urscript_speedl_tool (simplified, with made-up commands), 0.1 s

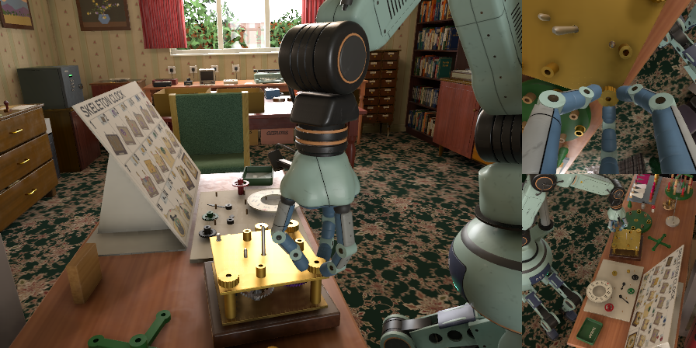R 68 267 416, 0 100 0, 100 0 7, 19, tips 0 -19 146, 14 11 146, -14 8 145. Base. Camera 360, -1 33 94, 100 2 0

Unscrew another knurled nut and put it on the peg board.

speedl(in_tool([-0.003, -0.004, -0.001, -0.03, -0.03, -1.75]), a=5)
rq_move(247)
set_thumb([0.000, 0.000, 0.000])
set_index([0.000, 0.000, 0.000])
set_middle([0.000, 0.000, 0.000])
set_base([0.000, 0.000, 0.00])
